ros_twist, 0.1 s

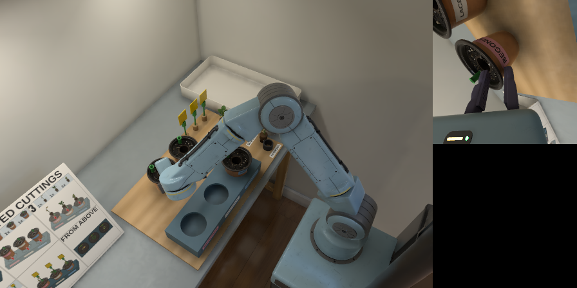R 582 185 892, 51 -25 -82, -75 34 -57, 24. Base. Camera 114 556 1797, 37 -50 -78, -83 -55 -4

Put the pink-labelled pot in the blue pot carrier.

twist: {linear: {x: 0.000, y: 0.000, z: 0.000}, angular: {x: 0.00, y: 0.00, z: 0.00}}
gripper: {position: 0.024}
cmd_vel: {linear: {x: 0.000, y: 0.000}, angular: {z: 0.00}}
